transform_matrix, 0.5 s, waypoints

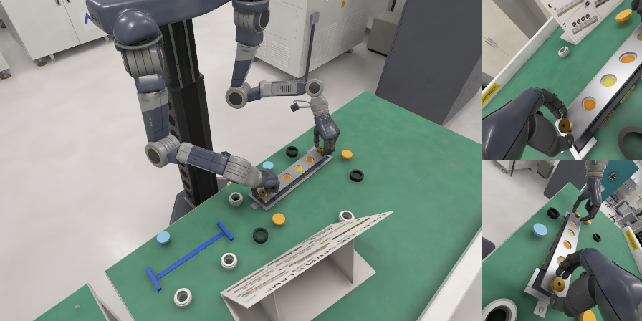R 423 -59 49, 0 1 -100, 6 100 1, 35, tips 15 22 125, 24 71 125, 7 72 126, -10 40 66, -22 39 59. L 424 257 50, 0 -1 -100, -96 29 -1, 35, tips 15 -22 125, 24 -72 125, 6 -72 125, -10 -40 66, -22 -39 60. Base. Camera 891 -544 906, -53 45 -72, 66 75 -3
right matrix: -0.998 0.058 0.004 0.423 0.058 0.998 0.006 -0.059 -0.004 0.006 -1.000 0.049; gripper: 0.035; thumb: 0.015 0.022 0.125; index: 0.024 0.071 0.125; middle: 0.007 0.072 0.126; ring: -0.010 0.040 0.066; little: -0.022 0.039 0.059
left matrix: -0.293 -0.956 0.004 0.424 -0.956 0.293 -0.008 0.257 0.006 -0.006 -1.000 0.050; gripper: 0.035; thumb: 0.015 -0.022 0.125; index: 0.024 -0.072 0.125; middle: 0.006 -0.072 0.125; ring: -0.010 -0.040 0.066; little: -0.022 -0.039 0.060
base: 0.000 0.000 0.000

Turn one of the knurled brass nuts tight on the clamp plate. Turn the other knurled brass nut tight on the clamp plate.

right matrix: -0.832 -0.554 0.007 0.422 -0.554 0.832 0.001 -0.059 -0.007 -0.003 -1.000 0.049; thumb: 0.015 0.021 0.125; little: -0.021 0.039 0.059
left matrix: 0.348 -0.938 -0.002 0.422 -0.937 -0.348 -0.005 0.257 0.004 0.004 -1.000 0.048; thumb: 0.015 -0.022 0.124; index: 0.024 -0.071 0.125; ring: -0.010 -0.041 0.066; little: -0.021 -0.039 0.059
